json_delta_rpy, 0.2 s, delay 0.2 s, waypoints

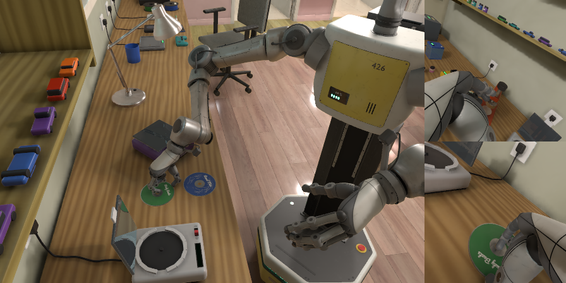R 594 -379 754, 4 12 -99, 96 -28 0, 27, tips 15 20 122, 17 80 124, 7 47 73, -11 44 65. L 627 121 1114, 29 -83 -48, -94 -34 4, 104, tips 9 10 133, 25 -112 135, 7 -113 135, -11 -113 131. Camera 1035 274 1600, -56 -54 -63, -70 71 1

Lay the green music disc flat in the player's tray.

{"right": {"position": {"x": 0.2, "y": 0.6, "z": 14.5}, "rotation": {"roll": 0.0, "pitch": -0.5, "yaw": 0.1}, "grip": 0.12, "thumb": {"thumb_x": 1.0, "thumb_y": 12.0, "thumb_z": -2.0}, "index": {"index_x": 1.6, "index_y": -11.9, "index_z": -3.2}, "middle": {"middle_x": 0.0, "middle_y": 0.0, "middle_z": -4.3}, "ring": {"ring_x": 0.0, "ring_y": 1.8, "ring_z": -4.4}}, "left": {"position": {"x": 0.2, "y": 0.0, "z": 0.0}}}
